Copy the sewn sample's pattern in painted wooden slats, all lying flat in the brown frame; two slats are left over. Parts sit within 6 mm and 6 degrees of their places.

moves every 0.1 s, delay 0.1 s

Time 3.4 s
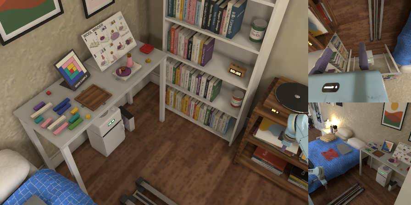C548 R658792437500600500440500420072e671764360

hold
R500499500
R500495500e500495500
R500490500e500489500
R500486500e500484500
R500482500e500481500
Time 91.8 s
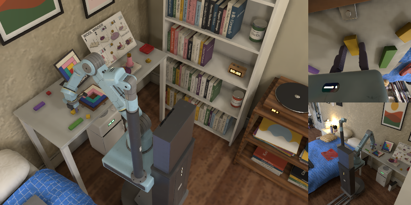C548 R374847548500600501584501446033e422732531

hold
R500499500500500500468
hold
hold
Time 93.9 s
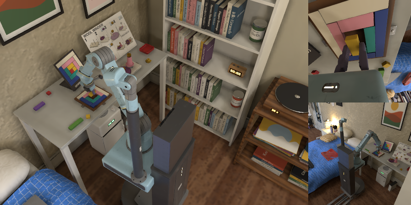C548 R399837581510599512580499440024e435727537

hold
hold
hold
hold
R500506501500500501500
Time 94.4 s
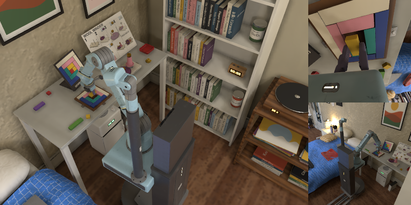C548 R399838581510599512580499440024e435727537

R500510502500500502500
R499509500
R498505498499500501500
R498505498493500505500
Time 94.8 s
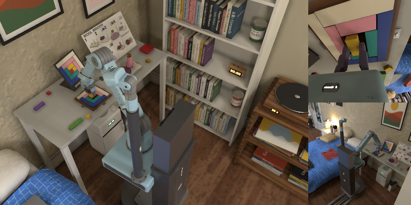C548 R399841581508599512580501440024e434729539

R500506500488500508500
R501507501491500507500
R500507501
R500505500
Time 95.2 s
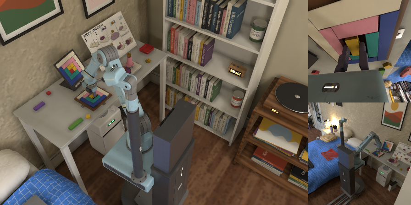C548 R399844581499600500580501440024e440731546

R500503500
R500501500
hold
hold
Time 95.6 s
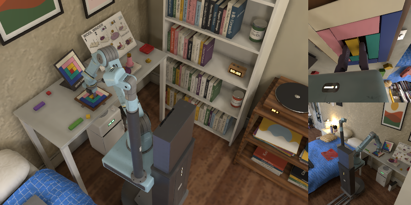C548 R399845581499600500580501440024e439732547

hold
R500500500500500500510
R500500500500500500505
hold
hold
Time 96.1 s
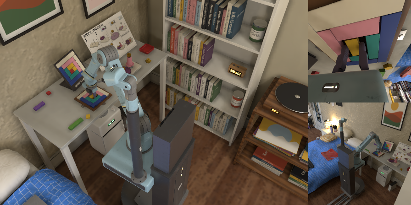C548 R399845581499600500580501440029e439732547

hold
R500500499
R501500499501500501500
R501499500506500509500
R501498500512500516500
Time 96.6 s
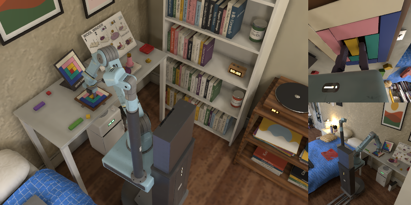C548 R399845581497600502580504440029e440731546

R500497500512500516500
R496498502507500509500
R494500505
R492500505500500501500
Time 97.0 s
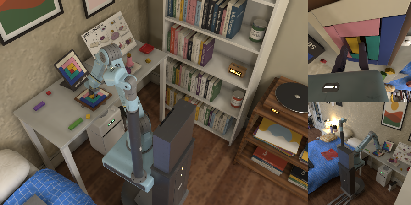C548 R398844581479597516577526442030e444727544

R494500505
R497500503
hold
hold
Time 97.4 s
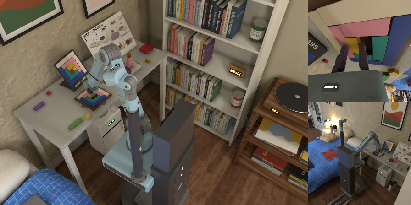C548 R396844583479597515577526442030e443728545

R501500500
hold
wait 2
R501494499
R499487498
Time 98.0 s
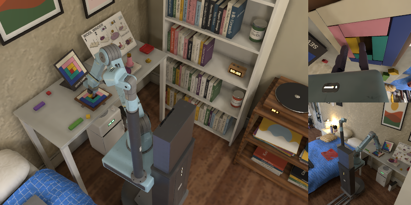C548 R396844583479596515577526442030e443728545

R491481492499505501500
R481479486498511502500
R472484480497516503500
R467493478496519503500
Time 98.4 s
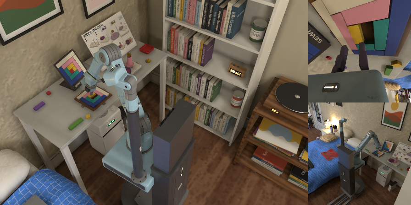C548 R393837579478596516572527436030e443724539

R462498477495522504500
R457499477495524504500
R454499481495526505500
R450499486494528505500
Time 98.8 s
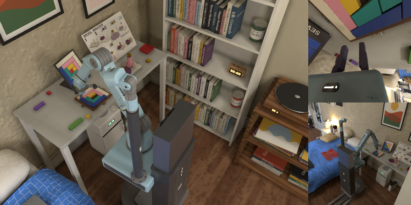C548 R377835570478596516546525415030e432725530

R448500495494529505500
R446500503494528506500
R446501511494528506500
R446501519494528506500
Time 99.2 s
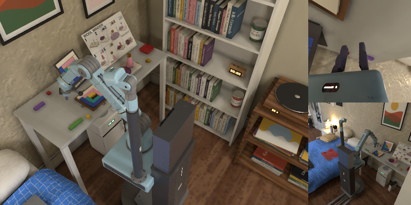C548 R354835567477596517505519402030e416733523

R449502524495525505500
R453501527495523505500
R459502527496520505500
R464502526497518504500
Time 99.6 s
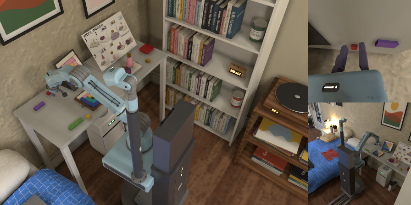C548 R330835579477596518462508408030e399754526

R469504524497515503500
R473507521497513503500
R478510519498511503500
R487509511499506502500
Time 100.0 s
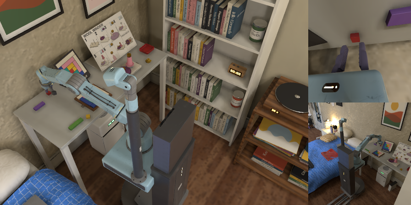C548 R318837587477596519444503417030e394769531

R495506503
R499502500500500501500
hold
hold
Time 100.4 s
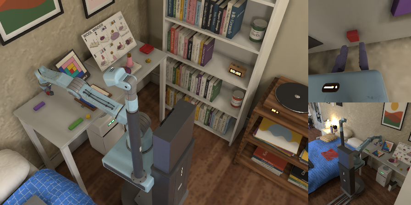C548 R314840590476595519439501421030e392778533

hold
hold
R499505500500500500503
R498509500
R498512500
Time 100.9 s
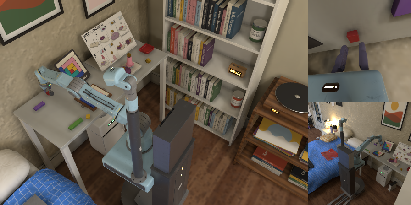C548 R314841590476595519439501420032e392778533

R500512500
R501509501
R501506501
hold
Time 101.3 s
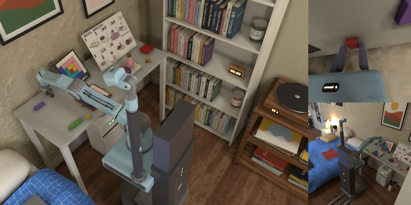C548 R314846590476595519439501420033e391780534

hold
hold
R500500501500500500468
hold
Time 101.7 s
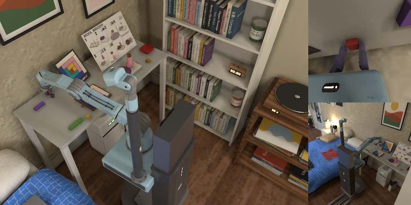C548 R314846590476595519439501420033e391781534

hold
hold
hold
hold
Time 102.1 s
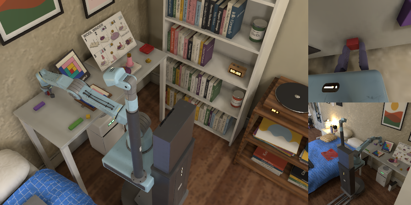C548 R314846590476595519439501420024e391781534

R500499500
R500493500
R501485499500501501500
R504477495498506501500
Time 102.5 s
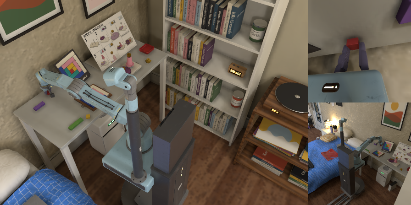C548 R314844590476595519439500421024e392780534

R507474491495512500500
R510482489494517499500
R511494487493520500500
R513498485492523500500
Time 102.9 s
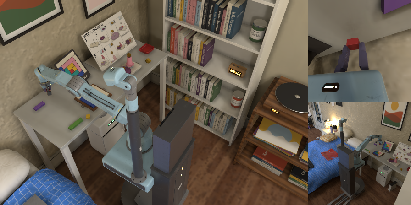C548 R318836586479596516422494438024e393770529

R515498484491525499500
R517499483491529499500
R519499484492531498500
R522499484492532498500
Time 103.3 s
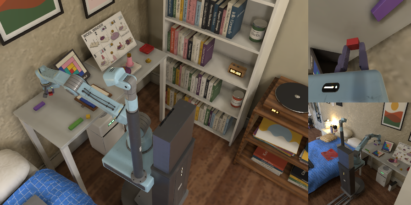C548 R324835580485598512405489471024e393764525

R524499485491534497500
R527500487492535497500
R528500488493536496500
R531500490493537495500
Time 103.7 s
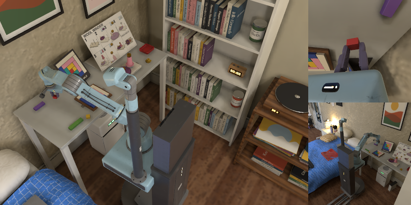C548 R335835573493600506403492523024e394757518

R534500494494538494500
R537500497495538494500e500493487
R539500499496538493500
R541501502497537493500
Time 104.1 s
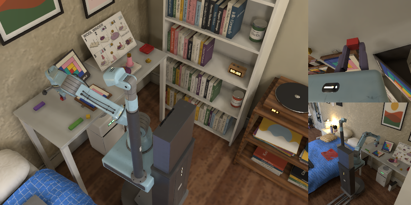C548 R350835571502600499431503572024e395753512

R543501505498537492500
R542501507498536492500
R543501509499535491500
R544501511500533491500
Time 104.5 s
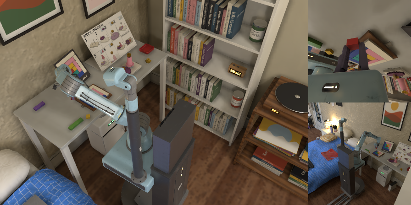C548 R371835573512599491487511599024e395751510

R542501511501531491500
R540502512501529491500
R538502512502527492500
R536502512502525492500
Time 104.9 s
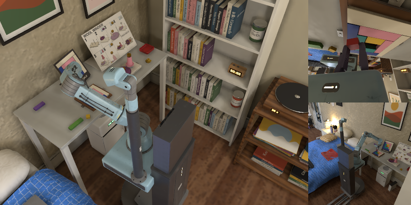C548 R387836578519597486527509596024e395753512

R532502510502522493500
R527504509502518493500
R522506507502514494500
R513507504501509497500
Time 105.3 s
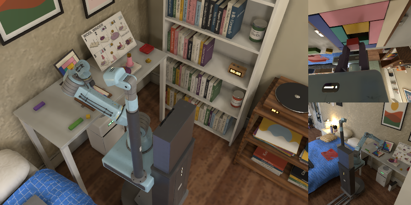C548 R400837582524595482556501583024e394756515

R504505502
R500503500
hold
hold
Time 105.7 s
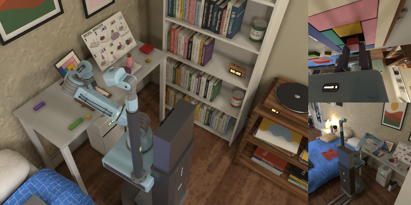C548 R402839582524595482560500580024e393758517

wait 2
R499502499
R498505499500499500500
R498508499
R499510500
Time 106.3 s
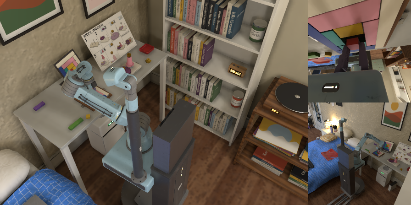C548 R402840582524595482560500580024e393759516

R500510500
R500508500
R500505500
hold
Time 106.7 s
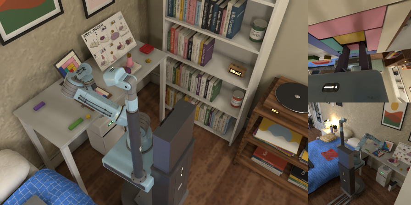C548 R401844582524595482559500580024e392761517

R500501500
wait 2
R500501500500500500510
R500501500500500500505
hold
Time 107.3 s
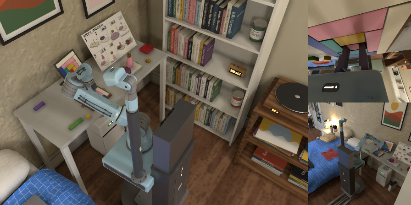C548 R401845582524595482559500580024e391762517

hold
R500500500
R501500500
R501499501494500504500
R501498501482500512500
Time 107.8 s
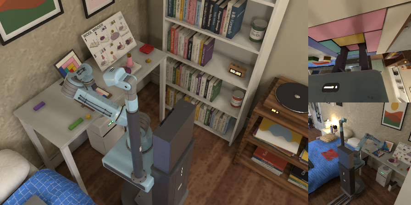C548 R402845582524595481559501581029e392762517

R500497500481500514500
R497497496490500508500
R494499492
R495500494
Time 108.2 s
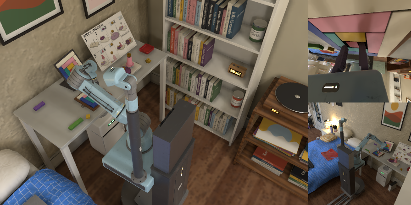C548 R401844581510592462557526578030e399757529

R496500495
hold
hold
R500500500
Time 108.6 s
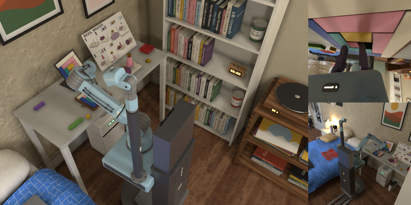C548 R400844580510592462557526578030e398757527

R501500501
hold
hold
hold
R500494500
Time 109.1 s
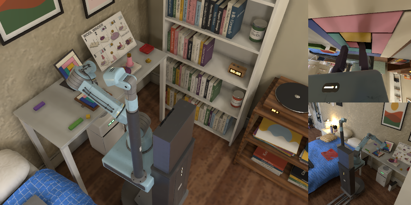C548 R400844580510592462557526578030e398757528

R500487500500499501500
R499481496501494503500
R498480492501489505500
R498486488501483507500
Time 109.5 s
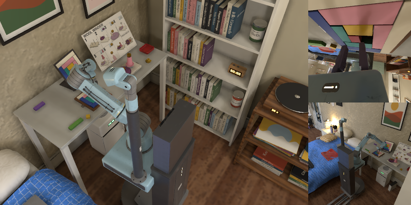C548 R399838579510593464552527581030e401751525

R497494486501479509500
R496498483502476510500
R496498482503473510500
R496498480503471510500
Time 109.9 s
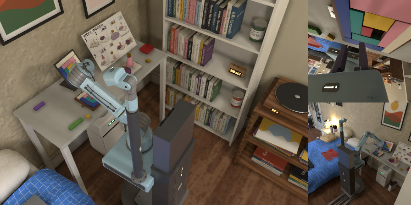C548 R398835573508594468524529592030e404744520

R495499479503469510500
R495500478503467510500e511482484
R495500478503466510500e512482485
R495499478503465509500e514482486
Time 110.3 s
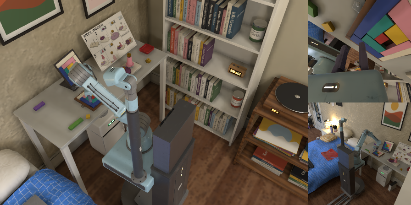C548 R396835564507597476475525594030e409736513

R495499477504465509500
R495500477504465508500
R495501477504465507500
R495501478504466505500
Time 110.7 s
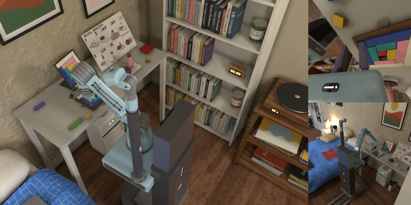C548 R394835554504599485428513568030e415728508

R495501478505467505500
R496501480505470504500
R496502481504471503500
R496502484504474502500
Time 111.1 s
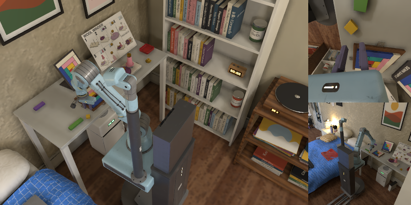C548 R392835545502600493403504525030e420723503

R497503485504477502500
R497507487503480502500
R498512490502484501500
R499511495501491500500
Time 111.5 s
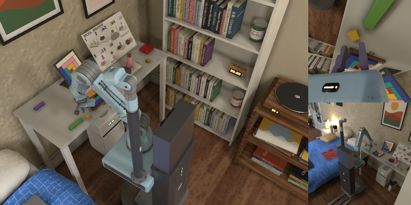C548 R390838538500600500401500486030e422722502

R500507498501497500500
R500503500
hold
R500500500
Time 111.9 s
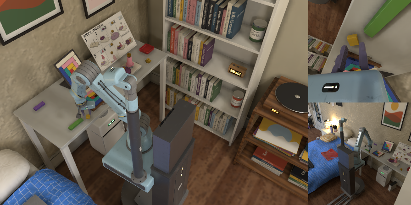C548 R390841537500600501402500481030e421722502

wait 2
R501504500499500500503
R502507500
R501510500
R500510499
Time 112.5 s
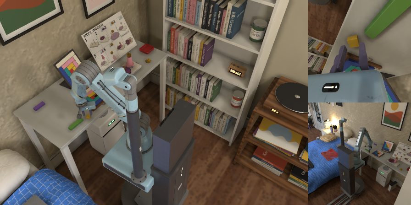C548 R391843537500600500402500481033e420723503

R501508500
R502504501
R501502500
hold
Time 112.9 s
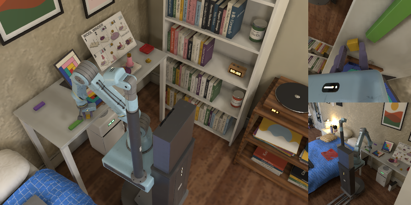C548 R391846537500600500402500481033e418725505

hold
hold
R500500500500500500468
hold
hold
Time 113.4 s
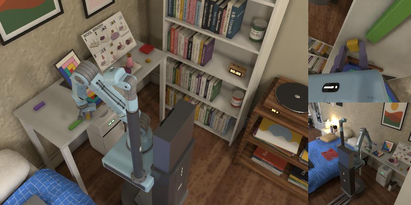C548 R391846537500600500402500481030e418725505

hold
hold
hold
R500499500
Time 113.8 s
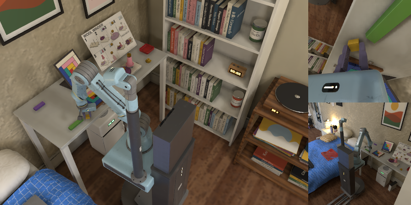C548 R391846537500600500402500481024e418725505

R500493500
R501485503500498500500
R503477517500492500500
R505474533500484500500
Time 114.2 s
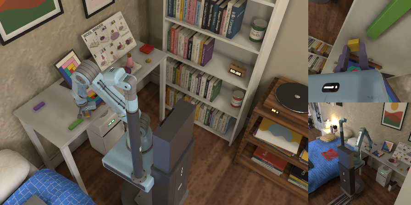C548 R392840540500600500403500476024e422722504

R508483548500477500500
R510493557500472499500
R511499562500470500500
R510502560500471500500
